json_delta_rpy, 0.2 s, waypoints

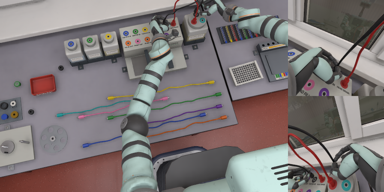R 723 -119 910, 15 88 -44, 98 -18 -3, 0, tips 14 31 90, 17 46 92, 6 38 53. L 730 2 860, 56 -70 -44, -77 -64 3, 0, tips 14 -31 91, 16 -46 93, 6 -38 53. Base. Camera 190 215 1801, 25 -6 -97, -22 -98 0

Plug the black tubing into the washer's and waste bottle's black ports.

{"right": {"position": {"x": -1.6, "y": -3.9, "z": -1.9}, "rotation": {"roll": 0.2, "pitch": -0.2, "yaw": -0.1}, "thumb": {"thumb_x": 2.4, "thumb_y": 8.8, "thumb_z": -4.7}, "index": {"index_x": 0.7, "index_y": -8.7, "index_z": -5.2}, "middle": {"middle_x": 0.0, "middle_y": 0.1, "middle_z": 0.0}}, "left": {"position": {"x": -0.4, "y": -0.2, "z": -2.0}, "thumb": {"thumb_x": 1.9, "thumb_y": -4.6, "thumb_z": -1.6}, "index": {"index_x": 0.7, "index_y": 5.2, "index_z": -2.7}, "middle": {"middle_x": 0.0, "middle_y": 0.0, "middle_z": 0.1}}, "base": {"forward": 0.0, "left": 0.6, "turn_left": 0.0}}
